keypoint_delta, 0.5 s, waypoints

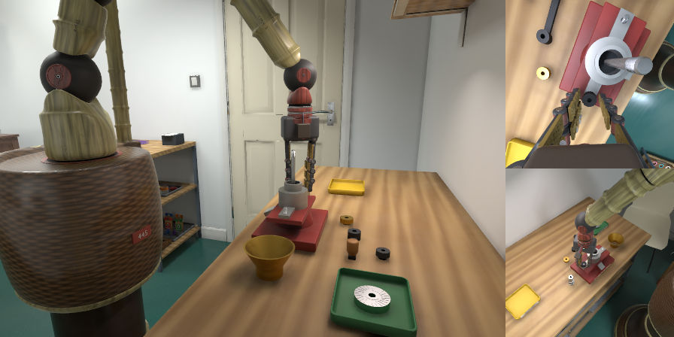R 120 238 815, 0 100 0, -100 0 -9, 34. Base. Camera 346, -1 23 97, 100 3 0

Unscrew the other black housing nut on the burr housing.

R501500500480499497519499502 B500500500
